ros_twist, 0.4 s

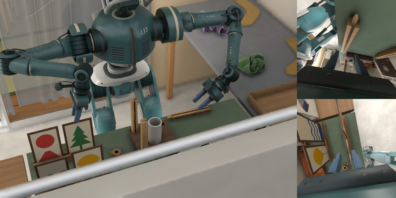R 333 -315 226, 3 -27 -96, -100 0 -3, 32. L 293 265 71, -3 -75 -67, 100 -5 1, 46. Base. Camera 1559 -474 1378, -70 27 -66, 36 93 0

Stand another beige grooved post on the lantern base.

right_twist: {linear: {x: 0.000, y: 0.000, z: 0.000}, angular: {x: 0.00, y: 0.00, z: 0.00}}
right_gripper: {position: 0.032}
left_twist: {linear: {x: -0.013, y: 0.028, z: -0.016}, angular: {x: -0.05, y: 0.02, z: -0.04}}
left_gripper: {position: 0.046}
cmd_vel: {linear: {x: 0.000, y: 0.000}, angular: {z: 0.000}}
